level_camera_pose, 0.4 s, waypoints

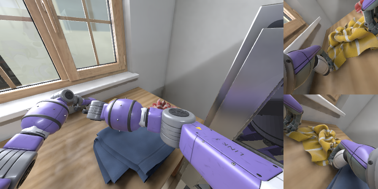R -150 433 402, -1 100 8, 34 -8 94, 0, tips 15 49 120, 19 57 126, 4 54 124, -13 51 122. L -320 434 487, -2 99 11, -46 9 -88, 0, tips 16 -44 122, 20 -59 125, 5 -55 124, -12 -52 121. Base. Head -9 31. Camera 1249, 0 52 85, 100 0 0
R462608350499600508534492594000t500500500i500500500m500500500r500500500 L420609372498599511454509412000t500500500i500500500m500500500r500500500 B500500500 E500500

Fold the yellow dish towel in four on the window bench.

R463606351499600508534493594000t504516491i501482493m501493497 L420606371498599511454509412000t502480490i500516494m500506497
